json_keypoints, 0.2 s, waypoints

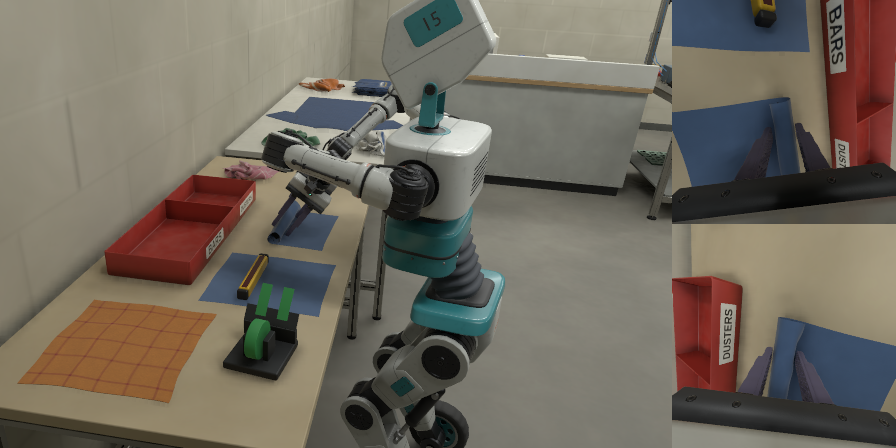R 527 -147 32, 53 15 -83, -80 -22 -55, 41. L 489 -12 33, 53 15 -83, 80 22 55, 41. Base. Camera -272 1360 770, 36 -84 -42, -91 -41 5
{"right": {"points": [463.3, -165.2, 132.0, 551.6, -140.7, 48.8, 503.0, -154.2, 15.3]}, "left": {"points": [425.4, -29.5, 133.1, 513.7, -5.1, 49.9, 465.0, -18.6, 16.4]}, "base": [0.0, 0.0, 0.000]}

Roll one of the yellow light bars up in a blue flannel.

{"right": {"points": [470.9, -162.9, 144.9, 551.8, -140.5, 52.0, 489.5, -157.9, 21.2]}, "left": {"points": [433.3, -28.1, 144.4, 514.0, -5.5, 51.4, 451.6, -22.7, 20.6]}, "base": [-0.1, -0.1, 0.000]}
